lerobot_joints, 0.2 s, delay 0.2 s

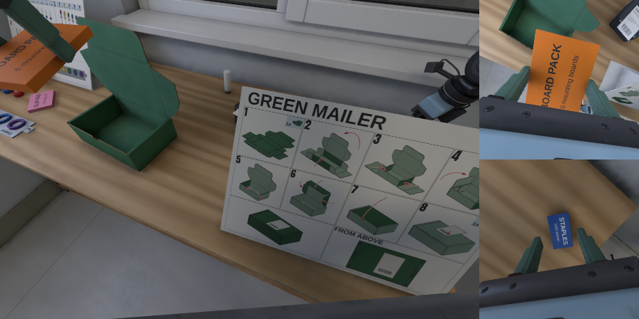R joints 124 64 -95 73 95 -72 -15, 608 -500 818, 22 9 -97, 40 -92 1, 56. L joints 153 53 -84 107 102 -96 43, 508 250 1092, 36 -9 -93, -24 -97 0, 88. Torso joints 311. Base. Camera 219 -5 1204, 62 -4 -79, -6 -100 0
{"right_j1.pos": 123.9, "right_j2.pos": 63.6, "right_j3.pos": -95.4, "right_j4.pos": 72.6, "right_j5.pos": 95.1, "right_j6.pos": -71.9, "right_j7.pos": -15.5, "right_grip.pos": 51, "left_j1.pos": 153.2, "left_j2.pos": 53.1, "left_j3.pos": -84.4, "left_j4.pos": 107.4, "left_j5.pos": 101.7, "left_j6.pos": -96.0, "left_j7.pos": 43.0, "left_grip.pos": 80, "t1.pos": 311.1, "forward.pos": 0.0, "left.pos": 0.0, "turn_left.pos": 0.0}

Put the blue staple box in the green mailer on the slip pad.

{"right_j1.pos": 121.4, "right_j2.pos": 62.1, "right_j3.pos": -98.3, "right_j4.pos": 70.9, "right_j5.pos": 95.3, "right_j6.pos": -66.6, "right_j7.pos": -13.2, "right_grip.pos": 51, "left_j1.pos": 153.1, "left_j2.pos": 53.1, "left_j3.pos": -84.5, "left_j4.pos": 107.5, "left_j5.pos": 101.7, "left_j6.pos": -95.9, "left_j7.pos": 43.1, "left_grip.pos": 69, "t1.pos": 312.0, "forward.pos": 0.1, "left.pos": 0.1, "turn_left.pos": 0.0}
